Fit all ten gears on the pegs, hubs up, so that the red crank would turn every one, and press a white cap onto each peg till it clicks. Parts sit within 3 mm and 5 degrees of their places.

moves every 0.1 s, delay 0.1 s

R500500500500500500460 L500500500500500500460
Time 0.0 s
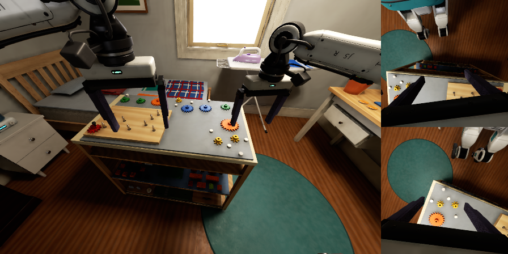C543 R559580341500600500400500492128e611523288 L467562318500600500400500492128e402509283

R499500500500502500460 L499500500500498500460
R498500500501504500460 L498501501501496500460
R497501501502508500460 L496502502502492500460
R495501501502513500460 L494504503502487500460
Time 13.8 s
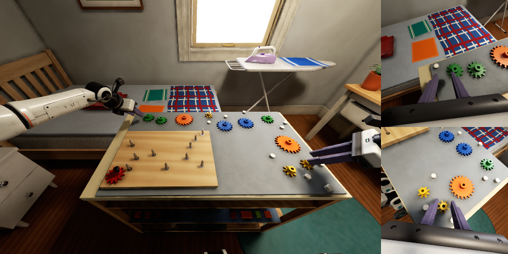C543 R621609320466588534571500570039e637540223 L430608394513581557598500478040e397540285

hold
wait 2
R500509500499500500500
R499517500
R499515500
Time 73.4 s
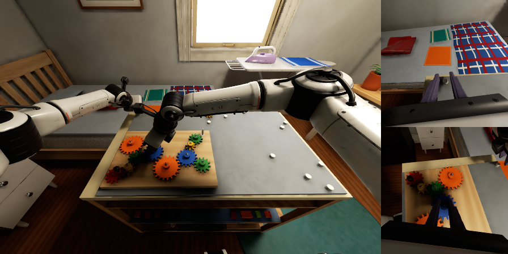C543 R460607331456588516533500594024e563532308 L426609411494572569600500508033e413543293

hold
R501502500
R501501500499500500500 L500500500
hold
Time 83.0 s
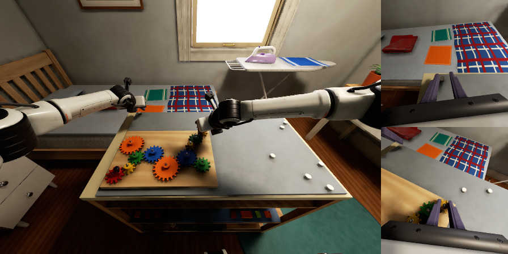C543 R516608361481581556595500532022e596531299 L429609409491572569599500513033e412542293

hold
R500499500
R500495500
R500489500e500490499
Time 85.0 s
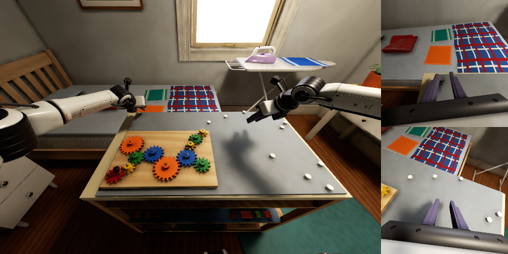C543 R580601370487585551597501523033e626530271 L429609409491572569599500512033e412542293

R554509508498502499500
R554509508498502499500
R554510508498502499500
R552509507498502499500
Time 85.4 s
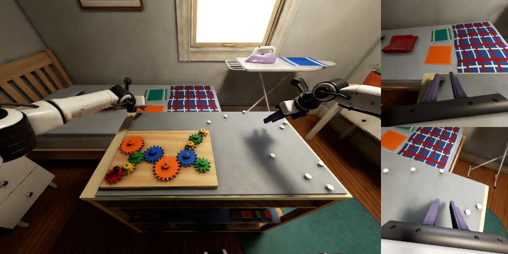C543 R604605373490587548598501520033e628532268 L429609409491572569599500512033e412542293

R543508506499502499500
R532507505499502499500
R519505504
R508504502
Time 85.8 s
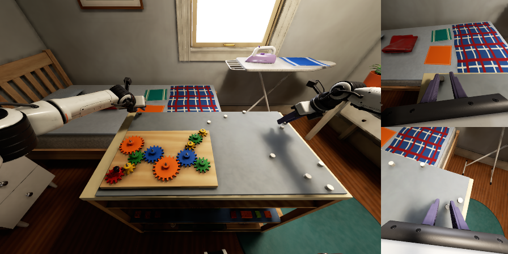C543 R622608375491588546598501517033e627534270 L429609409491572569599500512033e412542293

R503502500
hold
hold
hold
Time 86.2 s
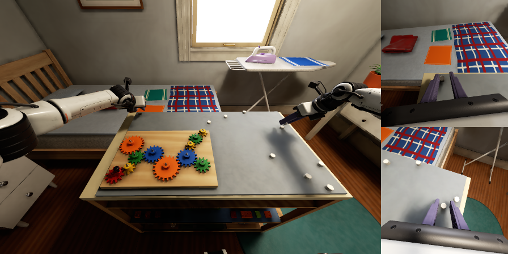C543 R626610375492588546599500517033e626535271 L429609409491572569599500512033e412542293

R499511501
R498521502
R499520502
R500512501
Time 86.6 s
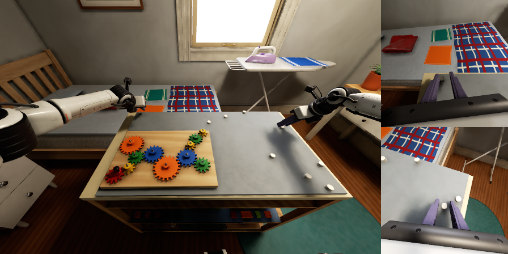C543 R625615376492589546599500517033e626537272 L429609408491572569599500512033e412542293

R500505500
hold
hold
R500500500500500500467
hold
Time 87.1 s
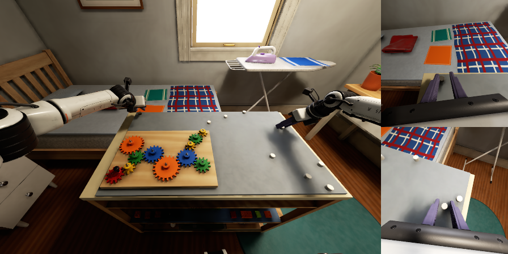C543 R625617376492588546599500517033e625538272 L429609409491572569599500512033e412542293

hold
hold
hold
hold
R497495499500499500500
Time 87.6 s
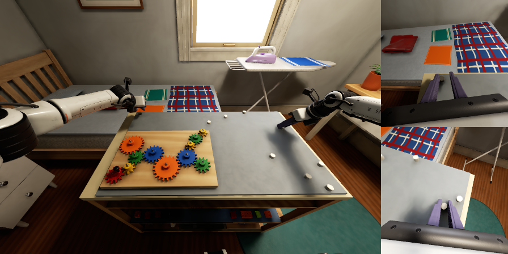C543 R625617376492588546599500517019e625538272 L429609409491572569599500512033e412542293

R491485497
R480479494501497500500
R466480490500494500500e505489491
R456483487499493500500e504489492
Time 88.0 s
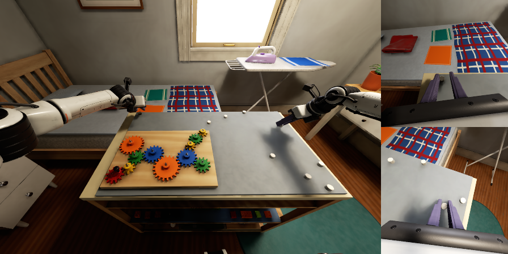C543 R619611374491588547598500520019e627536270 L429609409491572569599500512033e412542293

R450485486499492500500e503491493
R448487485500491500500
R447489484500491501500
R447490485500491501500
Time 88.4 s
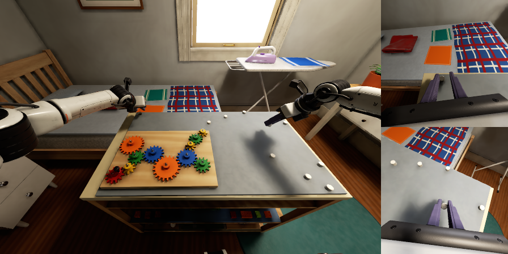C543 R597605368486588545595499532019e628532267 L429609409491572569599500512033e412542293

R447491485499491500500
R447493484499491500500
R447494485500492501500e492494512
R447495485500492501500e490492514
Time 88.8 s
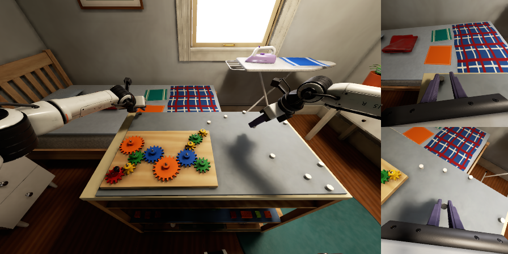C543 R573601362480588542590499544019e627531269 L429609409491572569599500512033e412542293

R447497484500491500500e488493516
R448499484499491500500e486494518
R448498485499491501500e483494520
R447499485500491501500
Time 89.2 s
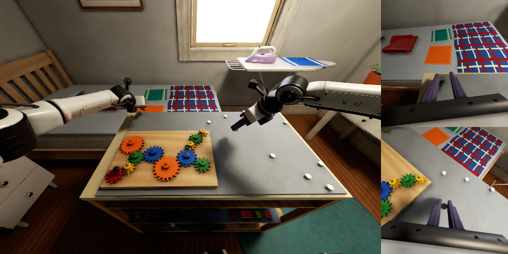C543 R550600355474588539583500555019e622527277 L429609409491572569599500512033e412542293

R447500484500492500500
R447501484500492500500
R447501485500491501500
R448502484500491501500e471495522
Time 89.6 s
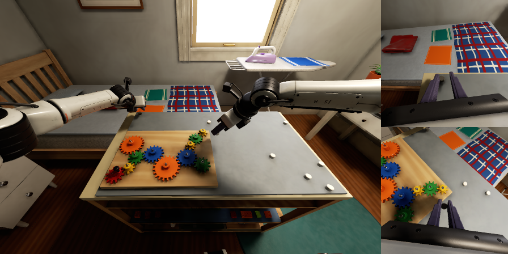C543 R529599350471589536577499564019e612525287 L429609409491572569599500513033e412542293

R449502485500491500500e467494522
R454502487500492500500e469497519
R463503489500494501500
R475502493500496501500
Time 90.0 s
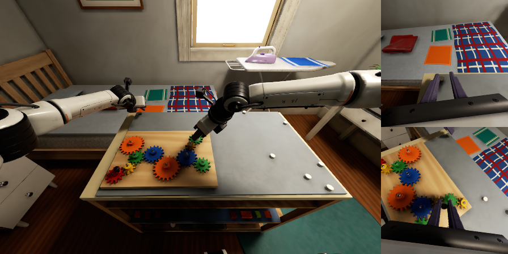C543 R505601343466589531567500575019e598524297 L429609409491572569599500513033e412542293

R487502496
R496501498
hold
hold
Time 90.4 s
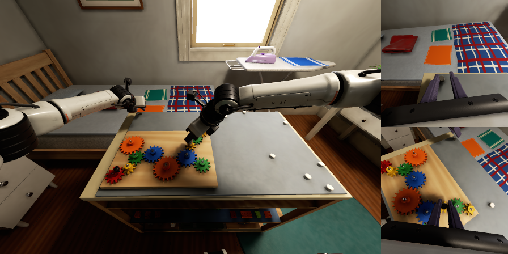C543 R500602342464588530565500576019e593524299 L429609409491572569599500512033e412542293

hold
R500503500501500500500
R500505499
R500506499
R500507500
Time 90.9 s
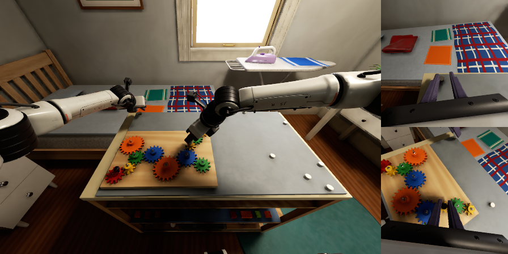C543 R500603341464588531565499576019e594525299 L429609409491572569599500512033e412542293

hold
hold
hold
hold
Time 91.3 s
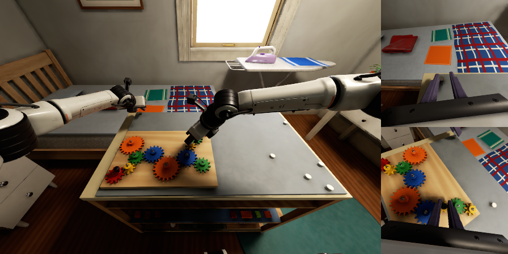C543 R500604342464588531565499576019e594526299 L429609408491572569599500512033e412542293

R500505499
R500508499
R501509500
R501509499
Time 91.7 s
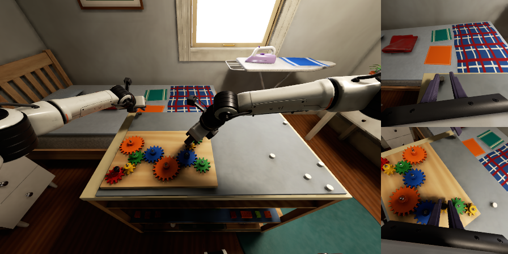C543 R500605342464588531565499576019e593526300 L429609409491572569599500512033e412542293

R501504499
R501499499
R501498499
hold
